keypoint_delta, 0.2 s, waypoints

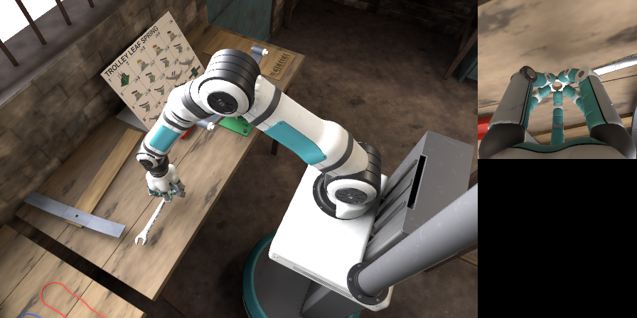R -249 1016 506, 0 100 0, -99 0 13, 21, tips 0 -18 144, 18 -9 145, 9 16 144, -9 15 144, -18 -6 145. Base. Camera 1923, 0 85 53, 100 0 0

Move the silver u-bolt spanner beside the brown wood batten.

R496481509483500499513500498t500511494i482513487m493481488r507482489l521507487 B500500500
